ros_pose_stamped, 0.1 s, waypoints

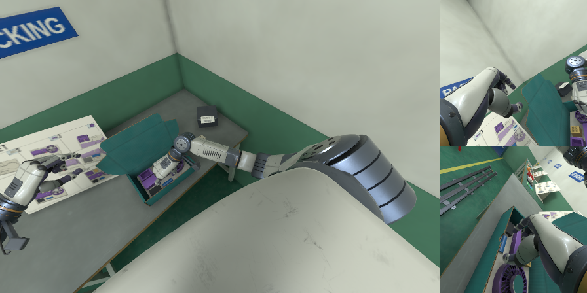R 466 -2 859, 14 18 -97, -11 98 17, 38, tips 14 10 124, 15 81 125, 6 45 63, -10 43 56, -22 42 51. L 540 183 1101, 41 -71 -58, -29 50 -81, 22, tips 15 -21 124, 15 -73 125, 7 -44 74, -10 -40 66, -21 -39 59. Base. Camera 107 -42 1518, 45 -33 -83, -60 -80 0
right_pose: {position: {x: 0.4658, y: -0.0018, z: 0.8586}, orientation: {x: -0.050, y: 0.992, z: 0.089, w: 0.076}}
right_gripper: {position: 0.0385}
right_thumb: {thumb_x: 0.0145, thumb_y: 0.0097, thumb_z: 0.1242}
right_index: {index_x: 0.0149, index_y: 0.0814, index_z: 0.1254}
right_middle: {middle_x: 0.0064, middle_y: 0.0450, middle_z: 0.0627}
right_ring: {ring_x: -0.0104, ring_y: 0.0433, ring_z: 0.0557}
right_little: {little_x: -0.0220, little_y: 0.0417, little_z: 0.0511}
left_pose: {position: {x: 0.5396, y: 0.1826, z: 1.1015}, orientation: {x: -0.232, y: 0.858, z: -0.443, w: 0.118}}
left_gripper: {position: 0.0225}
left_thumb: {thumb_x: 0.0152, thumb_y: -0.0209, thumb_z: 0.1240}
left_index: {index_x: 0.0153, index_y: -0.0731, index_z: 0.1253}
left_middle: {middle_x: 0.0065, middle_y: -0.0436, middle_z: 0.0741}
left_ring: {ring_x: -0.0098, ring_y: -0.0405, ring_z: 0.0664}
left_little: {little_x: -0.0215, little_y: -0.0393, little_z: 0.0594}
base: {forward: 0.0000, left: 0.0000, turn_left: 0.000}

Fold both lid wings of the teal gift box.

right_pose: {position: {x: 0.4652, y: -0.0018, z: 0.8912}, orientation: {x: -0.050, y: 0.992, z: 0.093, w: 0.075}}
right_gripper: {position: 0.0375}
right_index: {index_x: 0.0149, index_y: 0.0820, index_z: 0.1254}
right_middle: {middle_x: 0.0064, middle_y: 0.0440, middle_z: 0.0701}
right_ring: {ring_x: -0.0103, ring_y: 0.0408, ring_z: 0.0631}
right_little: {little_x: -0.0210, little_y: 0.0391, little_z: 0.0566}
left_pose: {position: {x: 0.5395, y: 0.1818, z: 1.1011}, orientation: {x: -0.229, y: 0.859, z: -0.442, w: 0.118}}
left_gripper: {position: 0.0228}
left_thumb: {thumb_x: 0.0154, thumb_y: -0.0215, thumb_z: 0.1241}
left_index: {index_x: 0.0153, index_y: -0.0722, index_z: 0.1253}
left_middle: {middle_x: 0.0065, middle_y: -0.0437, middle_z: 0.0743}
left_ring: {ring_x: -0.0098, ring_y: -0.0405, ring_z: 0.0659}
left_little: {little_x: -0.0212, little_y: -0.0389, little_z: 0.0592}
base: {forward: -0.0001, left: -0.0005, turn_left: 0.000}
